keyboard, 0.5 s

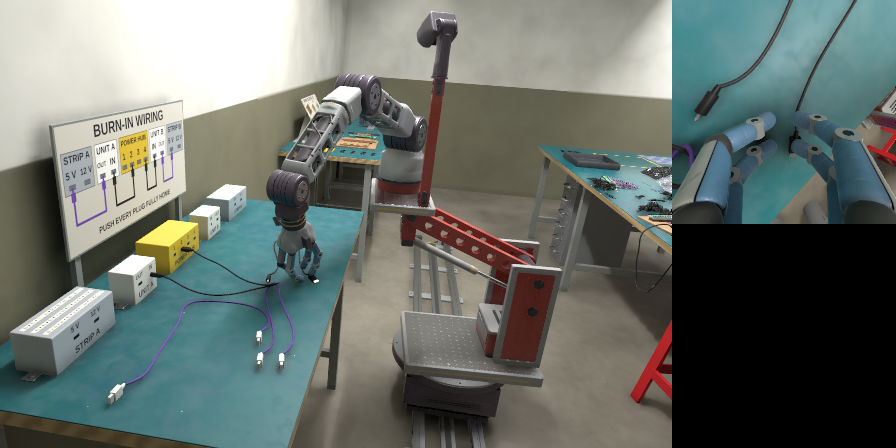R -54 546 1146, 14 95 28, 74 -29 61, 17, tips 18 -16 147, 18 17 146, -18 16 146, -18 -17 147. Base. Camera 570, 2 34 94, 100 -6 0

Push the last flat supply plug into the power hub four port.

> d16 f4 w14 k5 j3 x1
